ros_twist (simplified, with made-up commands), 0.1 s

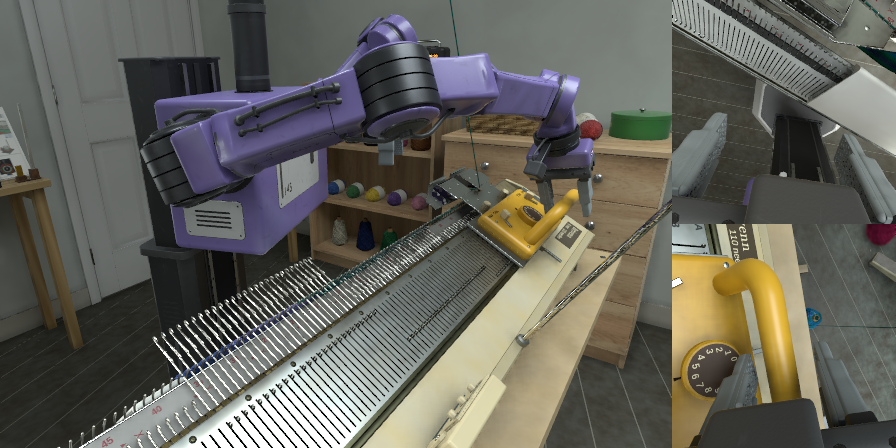R 601 100 198, 27 27 -93, 92 -34 17, 50. L 274 136 279, 0 0 -100, 0 -100 0, 94. Base. Camera 445 -765 458, -29 90 -34, 95 30 -3

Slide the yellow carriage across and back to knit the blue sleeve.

right_twist: {linear: {x: -0.001, y: 0.005, z: -0.001}, angular: {x: 0.00, y: 0.00, z: 0.00}}
right_gripper: {position: 0.010}
left_twist: {linear: {x: 0.000, y: 0.000, z: 0.000}, angular: {x: 0.00, y: 0.00, z: 0.00}}
left_gripper: {position: 0.094}
cmd_vel: {linear: {x: 0.000, y: 0.000}, angular: {z: 0.00}}
